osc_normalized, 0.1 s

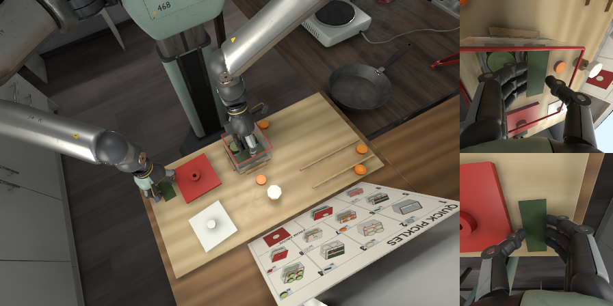R 422 -303 28, 0 0 -100, 6 -100 0, 31, tips 0 -26 145, 23 22 146, 0 22 147, -23 22 147. L 463 11 72, 40 0 -92, 92 0 40, 30, tips 0 24 145, 23 -23 146, 0 -23 147, -23 -23 146. Base. Camera 777 -138 761, -43 11 -90, 44 89 -10

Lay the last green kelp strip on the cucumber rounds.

[0.000, 0.000, 0.000, 0.000, 0.000, 0.000, 0.88, 0.000, -0.009, -0.005, 0.000, 0.012, -0.003, 0.000, 0.012, -0.003, 0.000, 0.007, -0.002, 0.000, 0.000, 0.000, 0.000, 0.000, 0.000, 0.52, 0.000, 0.000, 0.000, 0.000, 0.000, 0.000, 0.000, 0.000, 0.000, 0.000, 0.000, 0.000, 0.000, 0.000, 0.000]
